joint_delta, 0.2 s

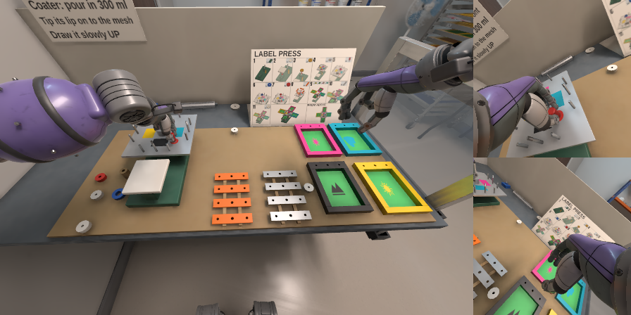R joints 69 65 -12 120 72 -91 21, 480 -302 228, -1 0 -100, 97 25 -1, 39, tips 15 20 124, 24 74 125, 6 73 125, -10 40 66. L joints 106 52 -79 115 45 -81 76, 558 185 128, 4 -2 -100, -98 -21 -4, 9, tips 15 -36 123, 24 -60 125, 5 -59 125, -10 -43 56. Torso joints 387. Base. Head -3 50. Camera 177 -3 462, 65 -3 -76, -4 -100 0

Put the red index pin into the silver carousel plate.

R500500500500500500500501t500500500i500499500m500500500r500500500 L495500498499495504501491t501482493i498512495m500509496r500501501
